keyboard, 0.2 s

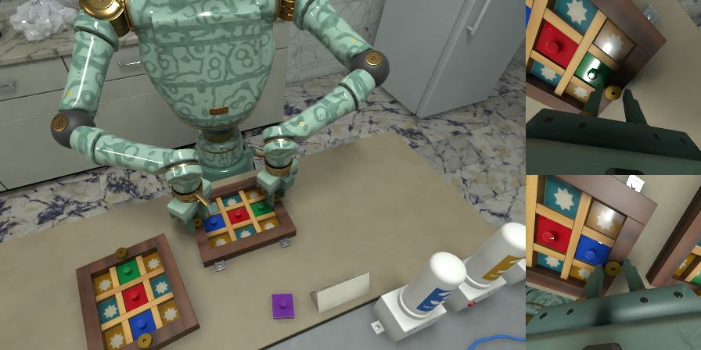R -168 710 475, 1 100 -1, -49 0 -87, 36. L 43 710 560, 0 100 1, 69 -1 72, 36. Base. Camera 761, 1 74 67, 100 -1 0

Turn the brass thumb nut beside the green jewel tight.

R> a1 q22 j1 L> q22
